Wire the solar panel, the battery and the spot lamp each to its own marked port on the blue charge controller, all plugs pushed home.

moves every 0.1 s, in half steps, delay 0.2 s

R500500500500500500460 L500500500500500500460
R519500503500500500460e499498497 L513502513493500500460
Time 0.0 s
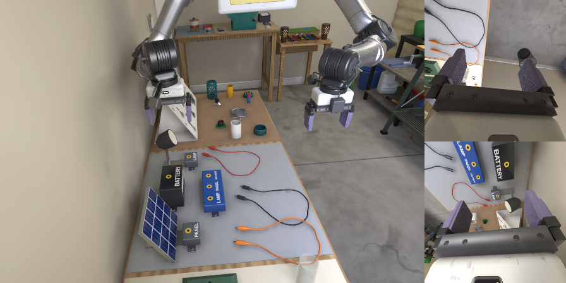C534 R459597421500600500400500494094e433578493 L570610422500600500600500506094e624569483

R551502507500500500460e499492490 L531506533484500499460
R580504512e502486482 L553516550468500498500
R594504514e505482474 L563524556450500496500
R603506515500500500460e510478466 L567532561440500496460
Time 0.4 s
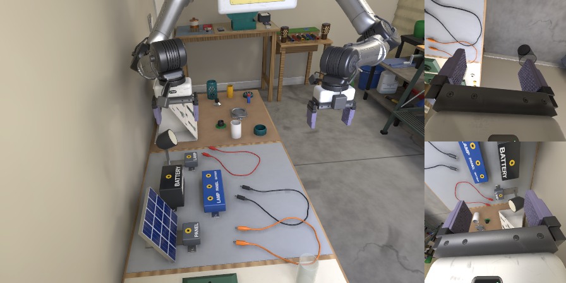C534 R469598422500600500400500494087e433577491 L576611428501599487600500506085e634572491

R604506516500500500460e515476462 L563536561442500497460
R604506516501500498463e522474459 L554534552453500498465
R603508515e527472456 L542532545471500497500
R604510513e537476455 L529522529485500497500
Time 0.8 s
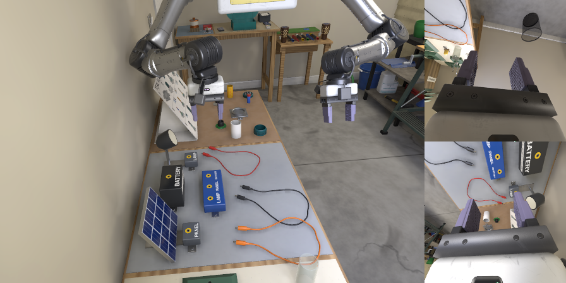C534 R491599425499600500400499494051e437572483 L590618440503586449600500506049e652575515

R604510513e555492464 L514510512
R604512513e570508474
R603512515
R603514515
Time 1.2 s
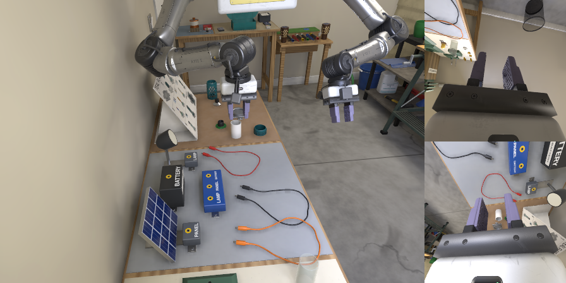C534 R513601428500600500400500494032e448570475 L593621444504582443600500506032e656575520

R603514515 L500500500
R603516515
R602516517
R602518517
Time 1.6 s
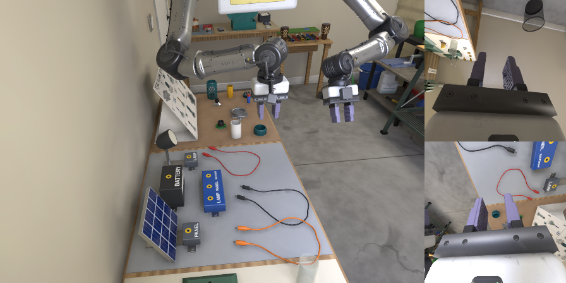C534 R535605431500600500400500494032e466572473 L593621444504583444600500506032e656575520

R600518516
R592516513
R579514511
R551510507
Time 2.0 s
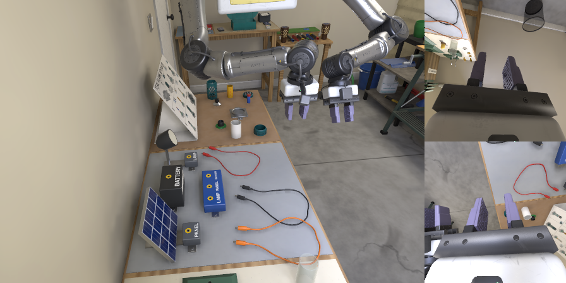C534 R556608435500600500400500494032e485573472 L593621444504583444600499506032e655575520

R522504503
hold
hold
hold
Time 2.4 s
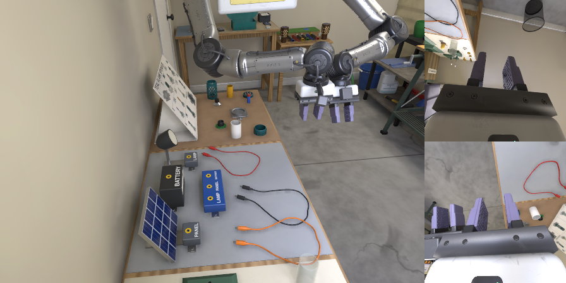C534 R563610435500600500400500494032e491572473 L593621444504583444600500506032e656575520

B501500497
B505500489
B510500477
B515500465
R498500499 B520501454
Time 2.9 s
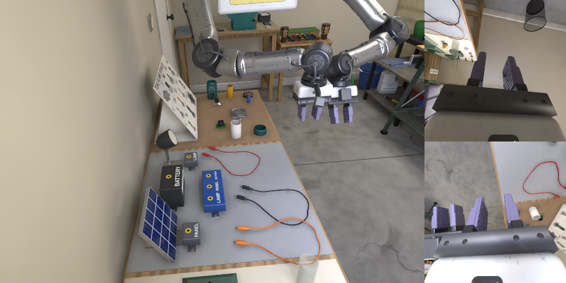C534 R559610433500600500400500497032e488572472 L590621440502583444600499503032e654575514

B524502445
B528502437
B531504430
B533507425
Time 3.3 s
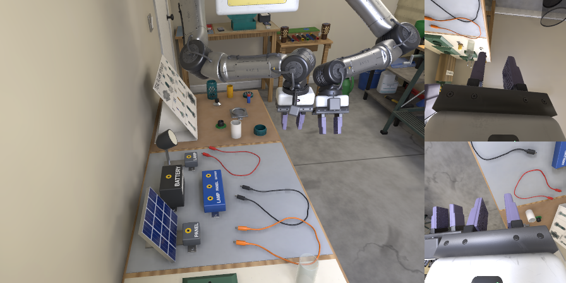C534 R536610419500600500401500516032e476572471 L568621420492583444599500485032e647575486

B534508422
B534510421
L497500501 B533513421
B532514423
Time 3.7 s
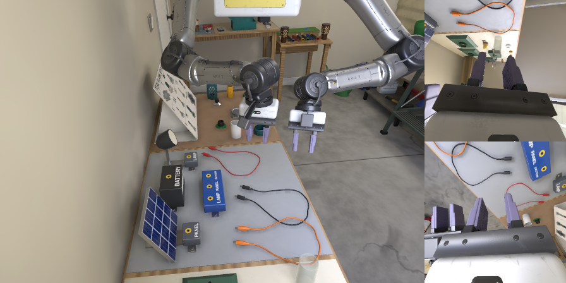C534 R512610408500600500406500535032e461572471 L543621403480583447594500465032e631575447

B529515427
B525515432
B522514440
B518513449
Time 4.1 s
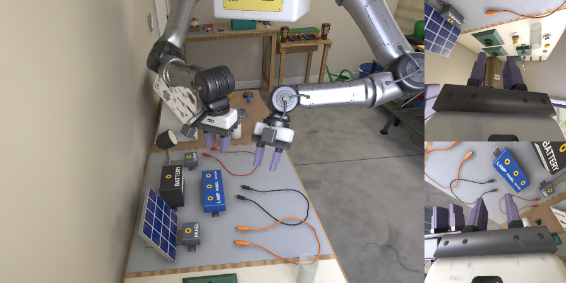C534 R487610401500600500416500555032e451572475 L516621390470583452584499445032e612575414

B514511459
B509509469
B505506480
hold
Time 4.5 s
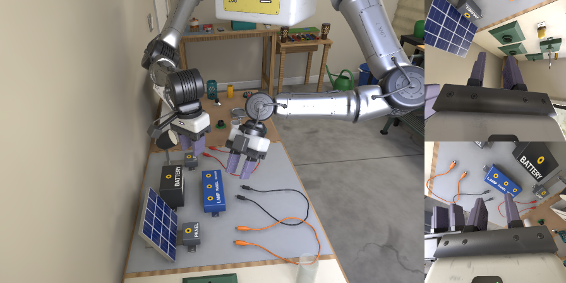C534 R472610401500600500425500566032e447572478 L500621385463583457575500434032e598575397

hold
hold
hold
hold
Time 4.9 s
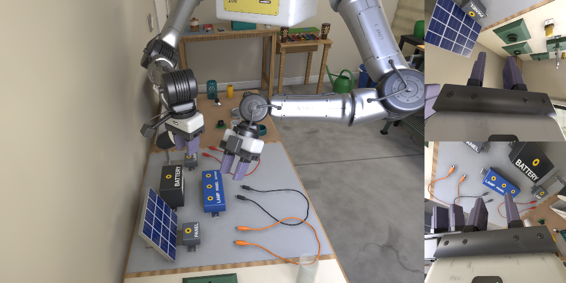C534 R471610401500600500425500566032e447572479 L499621386463583457575500434032e597575396

R500468500 L509508523501514496500
R500434500 L518516545501528491500
R500410500e476462482 L521526555503544488500
R500404500e461442476 L518534553504556483500
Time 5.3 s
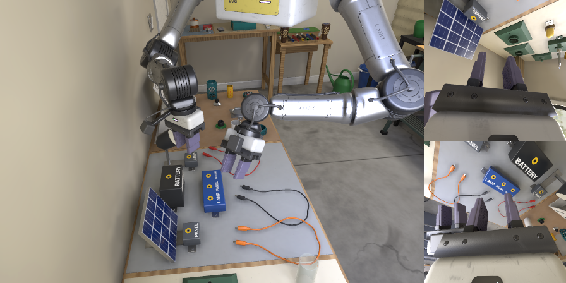C534 R471603401500600500425500566032e446570478 L501623390462584461568498427032e599574396

R498418499e458438477 L517542547504562483500
R498442499e468450484 L516550544505562482500
R500470500e484472492 L519556544505562482500
R500488500 L516558542505564482500
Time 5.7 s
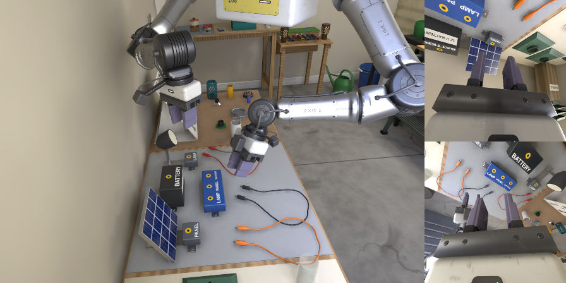C534 R471586401500600500425500566032e438559473 L505632401460590481530494405032e601570393

L516560537505562482500
L516562534505562482500
L515564532504562483500
L514568526504556483500
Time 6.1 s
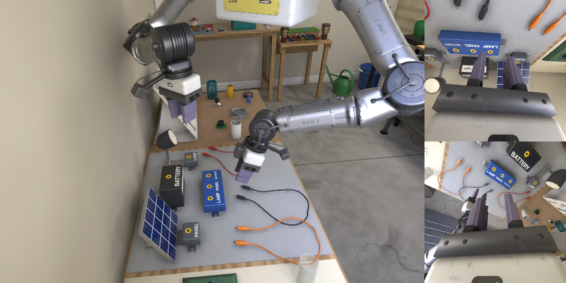C534 R471585401500600500425500566032e437558473 L508645409468595501484496401032e596569390

L508564520502536489500
L507554512501516496500
L507534507499506497500
hold
